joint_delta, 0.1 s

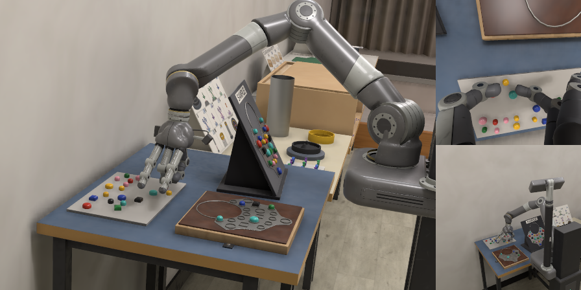R joints 27 50 55 96 -58 63 -62, 629 147 885, 0 14 -99, 9 99 14, 26, tips 0 -26 158, 30 123 159, 0 23 160, -30 124 157. Torso joints 721. Camera 74 1777 1525, 24 -93 -29, -96 -28 8

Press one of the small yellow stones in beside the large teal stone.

R495509490497495487506499t500500500i500503497m500500500r500500500
